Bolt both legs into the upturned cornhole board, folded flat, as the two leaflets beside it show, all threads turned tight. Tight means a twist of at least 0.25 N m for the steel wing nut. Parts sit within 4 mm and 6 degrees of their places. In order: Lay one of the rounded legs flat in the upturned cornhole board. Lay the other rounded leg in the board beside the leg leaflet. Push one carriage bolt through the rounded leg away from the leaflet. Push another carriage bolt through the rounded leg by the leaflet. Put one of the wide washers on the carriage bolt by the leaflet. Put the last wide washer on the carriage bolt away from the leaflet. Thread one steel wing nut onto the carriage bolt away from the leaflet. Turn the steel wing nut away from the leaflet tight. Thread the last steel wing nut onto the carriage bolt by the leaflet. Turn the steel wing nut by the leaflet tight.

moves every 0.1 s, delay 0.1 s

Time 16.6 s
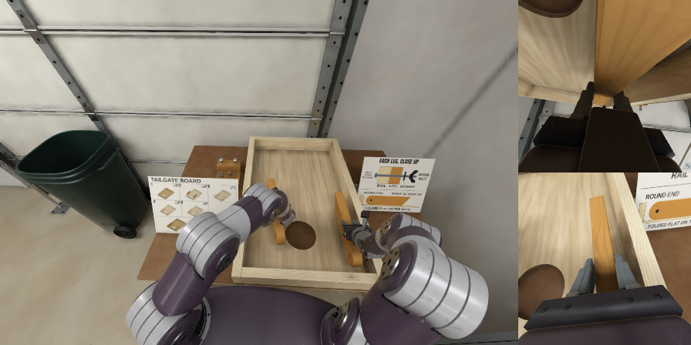C547 R600702360512564576599488494038e577601294 L518703384495574567400500492038e498603318

R502498498500500495500 L457497463500506509500
R500497499 L460498465500508512500
Re500500499 L470499474500506509500e495493497
L481499484500504506500
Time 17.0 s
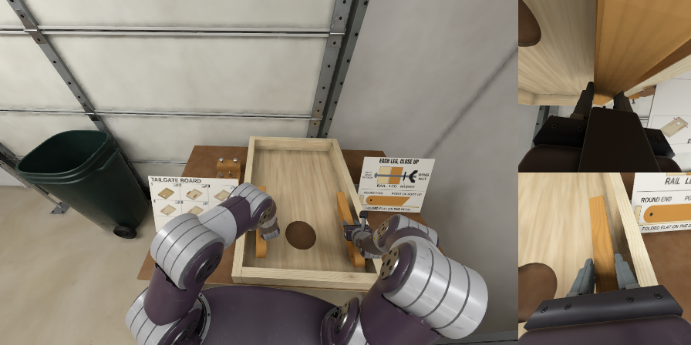C547 R602702360516564575598483494038e576602294 L500703369492573568401486504038e492596312

L490498492
hold
hold
hold
hold
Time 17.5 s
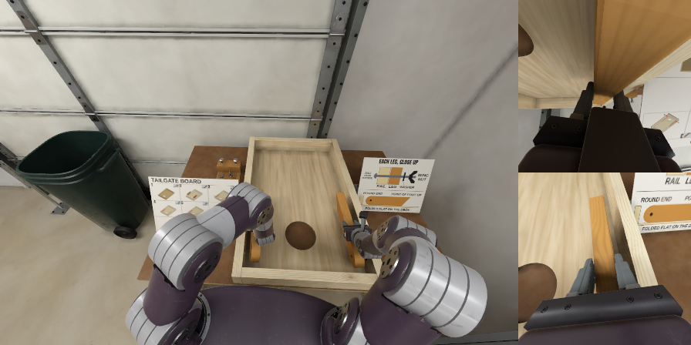C547 R601703360516564575598483494038e576603293 L497704367491573568402483505038e491595312

R501499499
R504502499
R508505498
R511508497
